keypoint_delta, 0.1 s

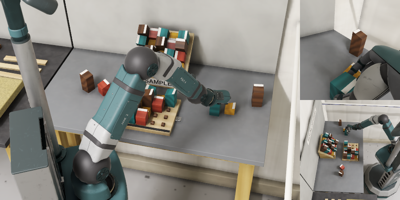R 212 1210 1338, -8 85 52, 99 0 15, 28, tips 16 16 125, 15 74 125, 6 44 72. Base. Camera 1270, -3 66 75, 100 4 0

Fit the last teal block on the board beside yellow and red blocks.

R501497508513508485479508484t500504500i500496499m500500497
